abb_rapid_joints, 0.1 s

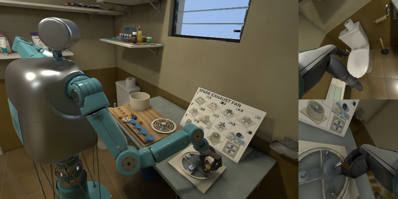R joints 8 37 33 90 16 -77 25, 395 -649 46, 0 0 -100, 59 -81 0, 21, tips 14 29 124, 24 65 125, 7 65 124. L joints 28 112 -45 136 45 -48 86, 365 446 157, 0 0 -100, -91 -42 0, 96, tips 15 12 123, 21 -106 124, 4 -106 125. Torso joints 317. Base. Camera -194 -767 627, 69 59 -42, 66 -75 4
T_ROB_R: MoveAbsJ [8.0,37.1,33.4,90.3,16.0,-77.3,24.7], vmax, fine, tool0;
T_ROB_R: g_MoveTo 21.2;
T_ROB_R: Set_thumb [14.0,28.9,124.3];
T_ROB_R: Set_index [23.5,65.3,124.9];
T_ROB_R: Set_middle [6.6,64.8,123.9];
T_ROB_L: MoveAbsJ [28.0,111.5,-44.9,136.0,45.2,-48.5,85.7], vmax, fine, tool0;
T_ROB_L: g_MoveTo 96.0;
T_ROB_L: Set_thumb [15.2,11.9,123.1];
T_ROB_L: Set_index [21.2,-105.6,124.3];
T_ROB_L: Set_middle [4.1,-106.2,125.3];
Set_torso [317.3];
Set_base [0.0,0.0,0.0];

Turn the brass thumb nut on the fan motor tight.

T_ROB_R: MoveAbsJ [2.6,43.2,36.1,84.6,40.1,-69.2,-3.0], vmax, fine, tool0;
T_ROB_R: g_MoveTo 20.3;
T_ROB_R: Set_thumb [13.9,30.3,124.0];
T_ROB_R: Set_index [23.5,65.7,124.8];
T_ROB_R: Set_middle [6.5,64.5,123.9];
T_ROB_L: MoveAbsJ [28.0,111.5,-44.8,136.0,45.2,-48.6,85.7], vmax, fine, tool0;
